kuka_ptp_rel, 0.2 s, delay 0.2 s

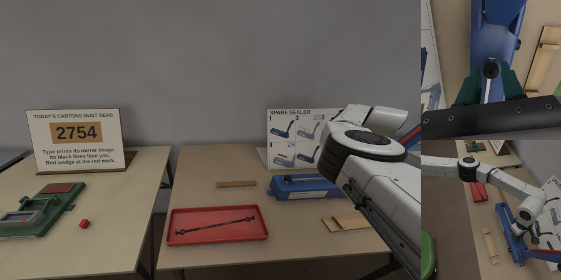R joints 13 85 87 46 -85 -89 -160, 830 -412 108, -1 0 -100, -98 -20 1, 35. Torso joints 353. Base. Camera 530 180 514, 83 -14 -54, -17 -99 0

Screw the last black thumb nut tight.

PTP_REL {A1 0.11, A2 -0.02, A3 -0.01, A4 -0.14, A5 0.02, A6 0.02, A7 0.03}
GRIP(0.0)
